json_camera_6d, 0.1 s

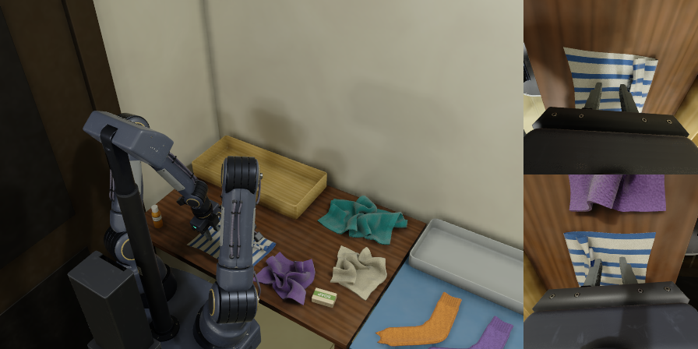R -52 254 1836, 18 65 74, -54 69 -47, 32. L -174 204 1908, 17 64 75, 55 -69 47, 32. Base. Camera 1376, -5 -78 -63
{"right": {"position": [-0.052, 0.254, 1.836], "rotation": [0.820, 0.320, -0.475, -0.544, 0.694, -0.472], "gripper": 0.032}, "left": {"position": [-0.174, 0.204, 1.908], "rotation": [-0.821, -0.330, 0.466, 0.546, -0.694, 0.470], "gripper": 0.032}, "base": [0.000, 0.000, 0.000]}

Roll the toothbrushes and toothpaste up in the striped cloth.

{"right": {"position": [-0.057, 0.254, 1.828], "rotation": [0.820, 0.319, -0.475, -0.553, 0.653, -0.518], "gripper": 0.032}, "left": {"position": [-0.179, 0.205, 1.899], "rotation": [-0.820, -0.326, 0.469, 0.554, -0.655, 0.513], "gripper": 0.032}, "base": [0.000, 0.000, 0.000]}
